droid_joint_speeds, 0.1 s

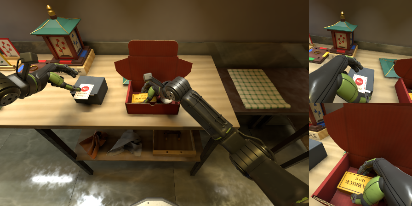R joints 40 13 -45 91 29 -63 60, 554 47 34, -1 56 -83, 100 0 -1, 50, tips 15 13 124, 24 78 125, 6 78 125, -10 43 56, -22 42 51. L joints 25 72 -24 119 50 -47 82, 517 292 164, 36 -57 -74, -90 -43 -10, 64, tips 15 -8 124, 23 -86 126, 6 -86 125, -10 -40 66, -22 -39 60. Torso joints 394. Base. Head 0 50. Camera 100 2 538, 64 0 -77, 0 -100 0

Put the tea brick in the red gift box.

[0.00, 0.00, 0.00, 0.00, 0.00, 0.00, 0.00, 0.63, 0.000, 0.000, 0.000, 0.000, 0.000, 0.000, 0.000, 0.000, 0.000, 0.000, 0.000, 0.000, 0.000, 0.000, 0.000, 0.00, 0.00, 0.00, 0.00, 0.00, 0.00, 0.00, 0.34, 0.000, 0.000, 0.000, 0.000, 0.000, 0.000, 0.000, 0.000, 0.000, 0.000, 0.000, 0.000, 0.000, 0.000, 0.000, 0.000, 0.000, 0.000, 0.00, 0.00, 0.00]
